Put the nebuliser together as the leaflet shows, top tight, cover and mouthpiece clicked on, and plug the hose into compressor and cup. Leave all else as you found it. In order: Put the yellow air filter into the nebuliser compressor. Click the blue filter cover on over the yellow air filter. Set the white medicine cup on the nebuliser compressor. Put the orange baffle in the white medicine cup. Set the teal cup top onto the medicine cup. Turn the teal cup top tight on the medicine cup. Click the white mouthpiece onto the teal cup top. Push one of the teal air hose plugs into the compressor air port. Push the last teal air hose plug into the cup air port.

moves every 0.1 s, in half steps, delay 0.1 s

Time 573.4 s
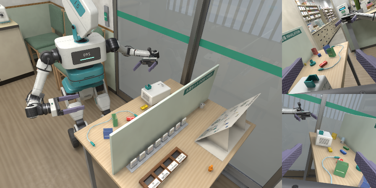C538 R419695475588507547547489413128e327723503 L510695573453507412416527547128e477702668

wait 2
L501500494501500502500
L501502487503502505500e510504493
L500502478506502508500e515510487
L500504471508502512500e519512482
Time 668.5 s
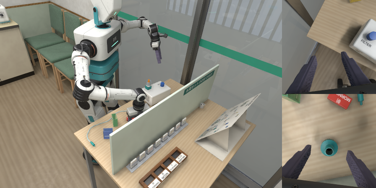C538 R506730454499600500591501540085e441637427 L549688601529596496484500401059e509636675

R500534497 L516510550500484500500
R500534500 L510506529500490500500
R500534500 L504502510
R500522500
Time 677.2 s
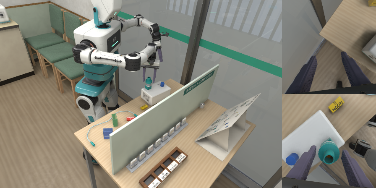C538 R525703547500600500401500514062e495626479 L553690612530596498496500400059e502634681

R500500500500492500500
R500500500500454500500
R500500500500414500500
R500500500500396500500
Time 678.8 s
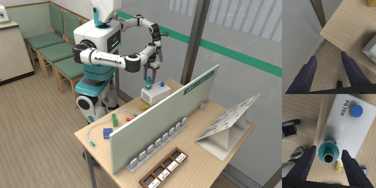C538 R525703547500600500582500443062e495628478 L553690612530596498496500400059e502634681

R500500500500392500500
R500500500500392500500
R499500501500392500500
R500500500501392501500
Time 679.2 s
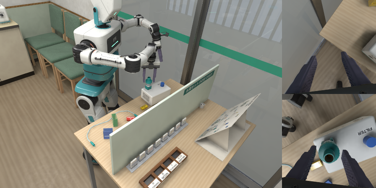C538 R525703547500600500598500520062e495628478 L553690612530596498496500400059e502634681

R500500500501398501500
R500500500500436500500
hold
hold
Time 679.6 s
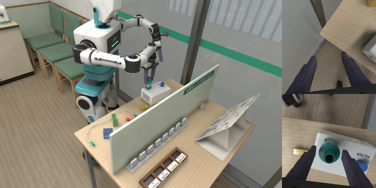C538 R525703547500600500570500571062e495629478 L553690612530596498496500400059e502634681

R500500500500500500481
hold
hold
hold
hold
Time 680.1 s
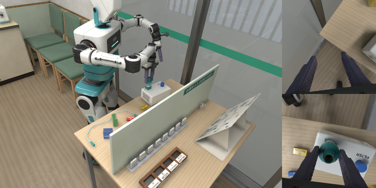C538 R525703547500600500570500572047e495629478 L553690612530596498496500400059e502634681

hold
R500500500500508500494
R500502500500546500500
R500502500499584501500
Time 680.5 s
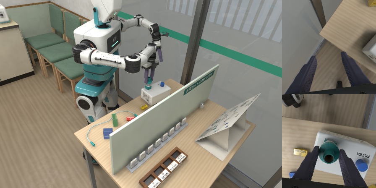C538 R525703547500600500574500567047e495629478 L553690612530596498496500400059e502634681

R500502500499602501500e501494504
R500502500500608500500
R500502500499608499500
R500502500499606499500
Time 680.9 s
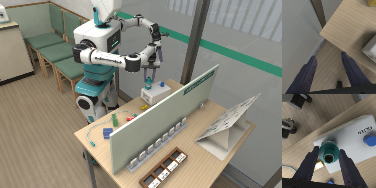C538 R525703547499600500600501496047e495628479 L553690612530596498496500400059e502634681

R501502499500608500500
R501502499500608500500
R501502499499608499500
R501502499497608500500
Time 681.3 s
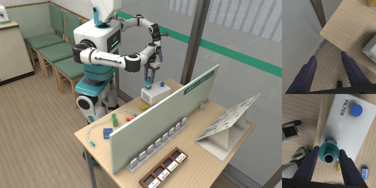C538 R525703547499600501567501426047e495628478 L553690612530596498496500400059e502634681

R501502499497608500500
R500502497499606499500
R500502497499606499500
R500502497499608501500e501494504
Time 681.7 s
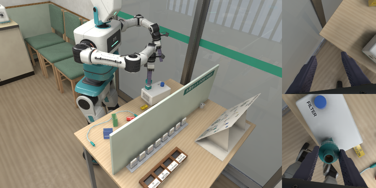C538 R525703547500600501493501400047e495628478 L553690612530596498496500400059e502634681

R501502499499608501500
R499502499497608500500
R499502499497608500500
R499502499499604501500
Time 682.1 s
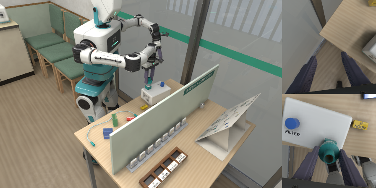C538 R525703547500600500423500437047e495627479 L553690612530596498496500400059e502634681

R499502499499588501500
R499500499499570501500
R499500499500564500500
R499500499501558501500
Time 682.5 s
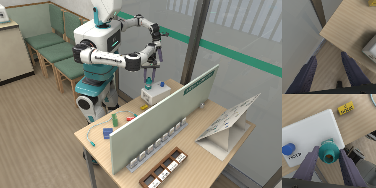C538 R525703547500600500400500491048e496627479 L553690612530596498496500400059e502634681

R500500500501540501500
R500500500500520500500
R500500500500508500491
hold
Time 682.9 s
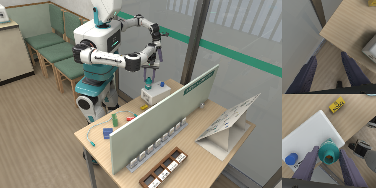C538 R525703547500600500401500513049e495627479 L553690612530596498496500400059e502634681

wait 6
R500500500500504500510
R500500500500504500509
hold
hold
hold
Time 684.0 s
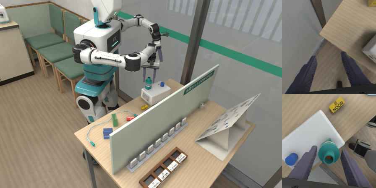C538 R525703547500600500401500513058e495627478 L553690612530596498496500400059e502634681

hold
R500500500500478500500
R500500500500436500500
R500500500500428500485
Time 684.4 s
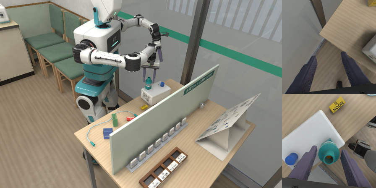C538 R525703547500600500400500508057e495627478 L553690612530596498496500400059e502634681

R500500500500462500500
hold
hold
R500500500500512500494
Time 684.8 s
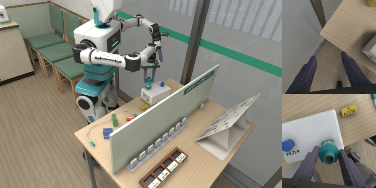C538 R525703547500600500403500476047e495627478 L553690612530596498496500400059e502634681

R500500500500532500500
R500500500500546500500
R500500500500552500500
R500500500500546500500
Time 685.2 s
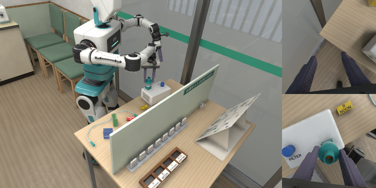C538 R525703547500600500400500493048e495627479 L553690612530596498496500400059e502634681

R500500500499526501490
hold
hold
R500500500500506500515
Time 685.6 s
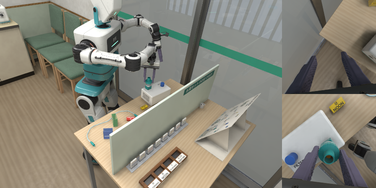C538 R525703547500600499401500512048e496627479 L553690612530596498496500400059e502634681

hold
hold
hold
R500498500
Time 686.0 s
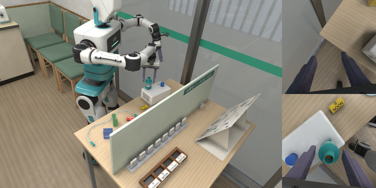C538 R525703547500600499401500513063e496627479 L553690612530596498496500400059e502634681

R500484500
R500466500
R500448500
R501440499
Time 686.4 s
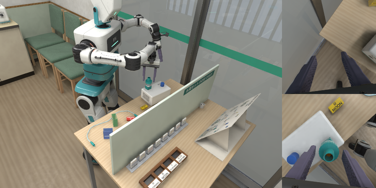C538 R525700547500600500401500514063e495625479 L553690612530596498496500400059e502634681

R500448500
R500462500
R500478500
hold
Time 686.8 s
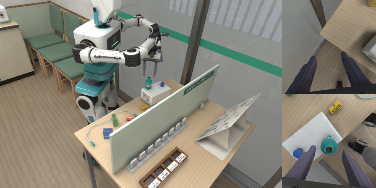C538 R525689547500600500401500514063e495619479 L553690612530596498496500400059e502634681

hold
hold
B500500499
B500500496
B500500491
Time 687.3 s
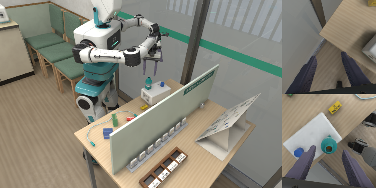C538 R525688547500600499401500514063e495619479 L553690612530596498496500400059e502634681

B500500486
B500500482
B500500477
B500500472
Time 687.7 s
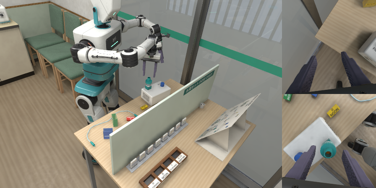C538 R524688543500600499402500519063e491619476 L555690606529596497491500400059e506634678

B500500468
R500500497 L500500497 B500500464
B500500459
B500500455
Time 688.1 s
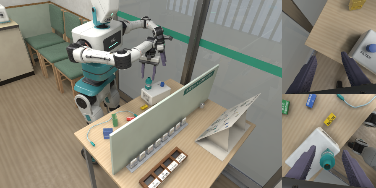C538 R521688533500600500404500529063e483619470 L559690593529596494481500402059e517634670

B500500451
B500500448
B500500444
B500500440
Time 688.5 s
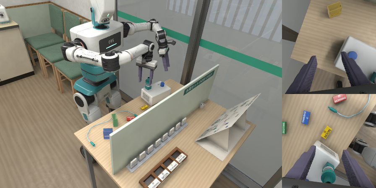C538 R516688519500600500410500543063e469619463 L562690572528596490466500406059e532634656

B500500437
L501500498 B500500434
B500500431
R498500499 B500500428
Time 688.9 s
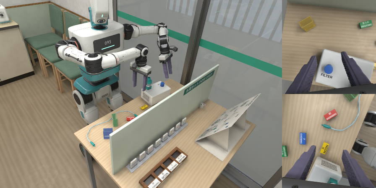C538 R505688503500600500420500560063e449619457 L561690546525596485448500414059e548634634

R498500499500502500500 B500500426
B500500423
B500500421
B500500419
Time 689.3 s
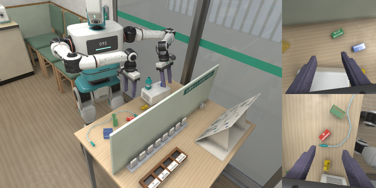C538 R489688486500600500437500577063e424619455 L554690516521596479430500428059e561634605

B500500418
B500500416
B500500415
B500500415
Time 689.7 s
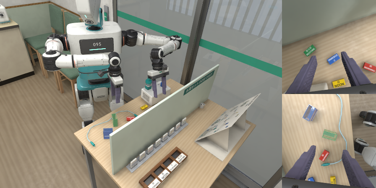C538 R468688474500600500458500591063e398619460 L538690486515596475414500448059e567634571

B500500414
B500500413
B500500413
B500500414
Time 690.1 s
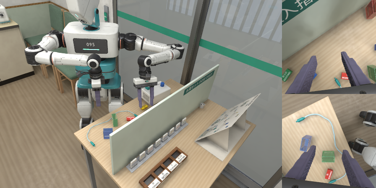C538 R444688466500600500483500599063e372619471 L514690460508596472404500472059e565634535

B500500415
B500500415
B500500415
B500500417
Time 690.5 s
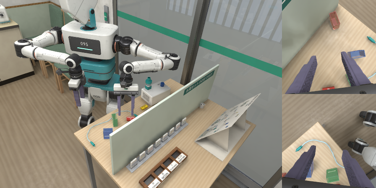C538 R418688466500600500509500600063e350619489 L485690442500596471400500498059e553634500

B500500419
B500500420
B500500422
B500500424
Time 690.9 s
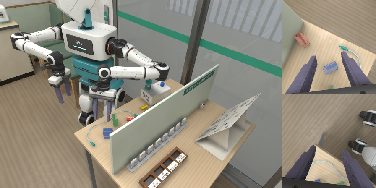C538 R394688471500600500533500594063e334619511 L453690432493596472403500523059e533634471

B500500426
B500500429
B500500432
B500500435
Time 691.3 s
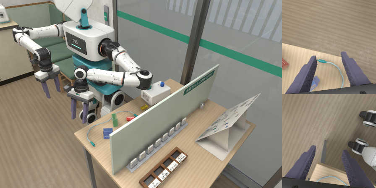C538 R375688481500600500553500585063e325619534 L423690429487596474410500544059e510634450

B500500439
B500500442
B500500445
B500500449
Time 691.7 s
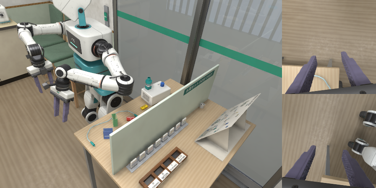C538 R361688492500600500568500573063e321619554 L399690433482596477420500560059e487634437

B500500453
L502500500 B500500457
R500500498 B500500461
B500500466
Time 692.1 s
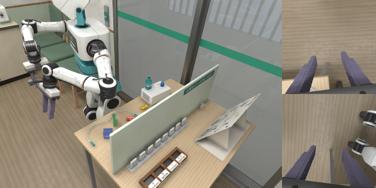C538 R353688501500600500577500564063e321619569 L383690437479596479428500569059e468634430

R502500500500498500500 B500500470
B500500474
R500500500 B500500479
B500500484
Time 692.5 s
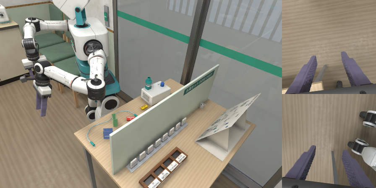C538 R347688509500600500582500557063e322619579 L371690442478596481435500576059e455634427

R500500498 L502500498 B500500488
B500500493
B499500498
B493500506
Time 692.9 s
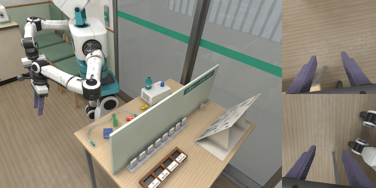C538 R345688512500600500584500554063e323619583 L367690445477596482438500578059e451634426

B482500515
B469499525
R506498500 L506496500 B458499533
B449498540
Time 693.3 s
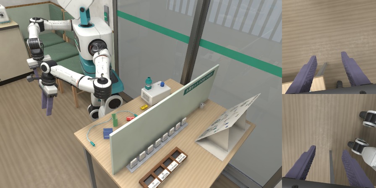C538 R357688511500600501581499559063e329619582 L382690445478596481433500575059e463634430

B442498546
B438497550
B436497552
L502500502 B436497551
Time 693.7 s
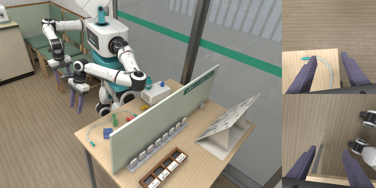C538 R388688513500600501572500570063e349619579 L423690451481596478424500564059e503634446

R500500500 B439497549
L500500500 B445497544
B453498538
B463499531
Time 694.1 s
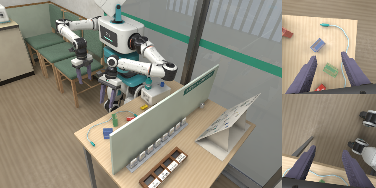C538 R419688519500600500561500579063e372619579 L462690463484595475415499553059e543634471

L496502499 B474499522
R496502499 B485500512
L494502498
hold
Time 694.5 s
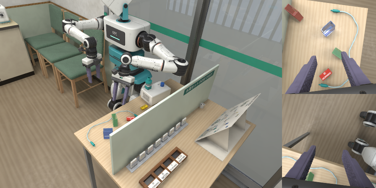C538 R431688523500600500557500582063e382619580 L477690470485595474412499548059e561634485

R498500499
hold
L501498503
hold
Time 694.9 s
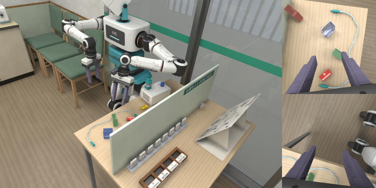C538 R430688523500600500557500582063e382619580 L476690469486596474412500548059e560634484

hold
hold
E512500
E534500
E563500
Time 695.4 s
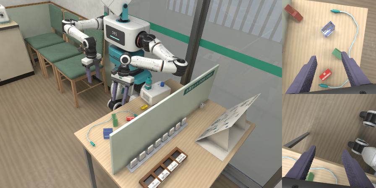C538 R430688523500600500557500582063e382619580 L476690469486596474412500548059e560634484

E594499
E621499
E642498
E656498
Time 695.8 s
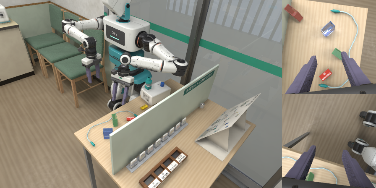C538 R430688523500600500557500582063e382619580 L476690469486596474412500548059e560634484

E662498
E659498
E648499
E629499
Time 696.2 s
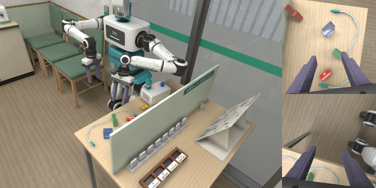C538 R430688523500600500557500582063e382619580 L476690469486596474412500548059e560634484

E604499
E573499
hold
hold
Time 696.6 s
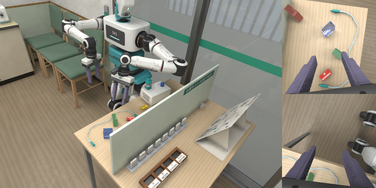C538 R430688523500600500557500582063e382619580 L476690469486596474412500548059e560634484

hold
hold
hold
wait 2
L518490499502488505500
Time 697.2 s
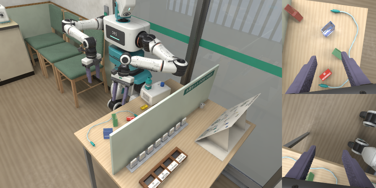C538 R430688523500600500557500582063e382619580 L476690469486596474412500548059e560634484

L538478499502474510500
L557468498505460515500
L571460497507450518497
L580456497512444518500
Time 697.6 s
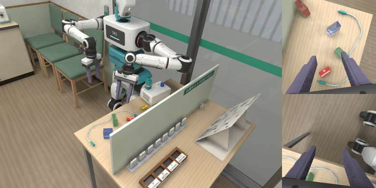C538 R430688523500600500557500582063e382619580 L483686469484595473405493531059e569630490

L581454498514442517500
L583456498515442515500
L583456498517442512500
L584458501520442509500e536490559
